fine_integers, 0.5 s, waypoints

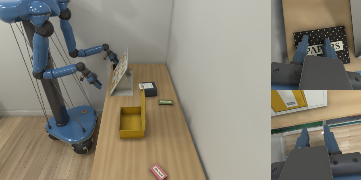R 390 -200 74, 57 0 -82, 1 -100 0, 35. L 517 284 30, 57 -15 -81, -25 -97 0, 34. Base. Camera 657 -1421 903, 2 81 -58, 100 -2 0
38994,-20009,7419,-29950,-88,-9441,3450,51718,28440,2976,28936,-3730,9452,3442,0,0,0

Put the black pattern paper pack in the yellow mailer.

39021,-19981,7419,-29957,-89,-9439,3450,46026,28328,3012,29012,-3714,9194,3455,1,-2,1
